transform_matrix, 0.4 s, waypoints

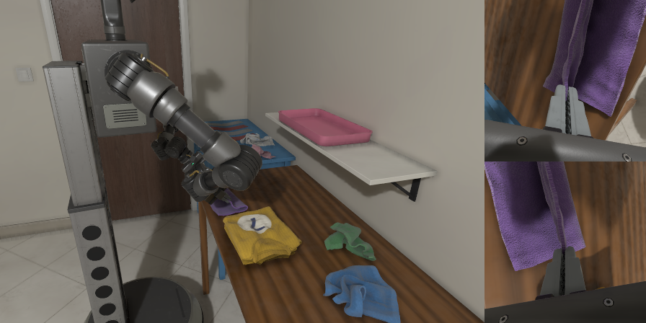R 391 -103 72, 62 29 -73, 75 5 66, 3. L 378 124 72, 65 -17 -74, -75 -4 -66, 3. Base. Camera 27 -1169 699, 35 86 -38, 93 -37 1
right matrix: -0.232 0.747 0.622 0.391 0.954 0.052 0.294 -0.103 0.187 0.662 -0.726 0.072; gripper: 0.003
left matrix: -0.087 -0.753 0.652 0.378 -0.984 -0.037 -0.175 0.124 0.156 -0.657 -0.738 0.072; gripper: 0.003
base: 0.000 0.000 0.000

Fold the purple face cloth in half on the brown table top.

right matrix: -0.242 0.696 0.677 0.384 0.954 0.042 0.298 -0.104 0.179 0.717 -0.673 0.049; gripper: 0.002
left matrix: -0.091 -0.696 0.712 0.372 -0.985 -0.044 -0.168 0.130 0.148 -0.716 -0.682 0.048
base: 0.000 0.000 -0.001
